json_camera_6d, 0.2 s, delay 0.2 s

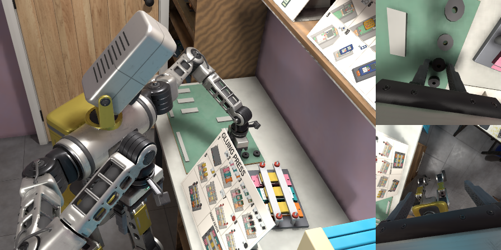R -113 207 956, -5 75 66, -59 51 -62, 110. L 193 122 1662, -6 75 66, 25 65 -72, 39. Base. Camera 1211, 5 -75 -66
{"right": {"position": [-0.113, 0.207, 0.956], "rotation": [0.802, 0.425, -0.419, -0.595, 0.508, -0.623], "gripper": 0.110}, "left": {"position": [0.193, 0.122, 1.662], "rotation": [0.967, -0.125, 0.223, 0.249, 0.650, -0.718], "gripper": 0.039}, "base": [0.000, 0.000, 0.000]}

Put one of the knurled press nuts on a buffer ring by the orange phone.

{"right": {"position": [-0.113, 0.207, 0.957], "rotation": [0.802, 0.426, -0.419, -0.595, 0.508, -0.623], "gripper": 0.110}, "left": {"position": [0.193, 0.129, 1.668], "rotation": [0.967, -0.126, 0.222, 0.250, 0.649, -0.719], "gripper": 0.039}, "base": [0.000, 0.000, 0.000]}
